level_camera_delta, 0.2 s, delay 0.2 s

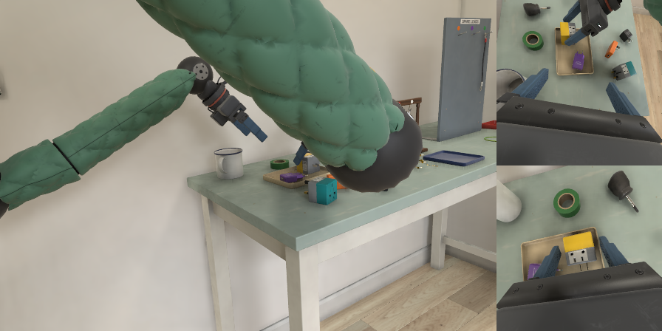R 160 252 1018, -36 78 52, 82 0 57, 74. L 2 148 906, 62 75 21, 33 -1 -94, 110. Camera 1100, -2 25 97, 100 8 0

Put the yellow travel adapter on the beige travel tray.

R523428467500500500533 L500500500
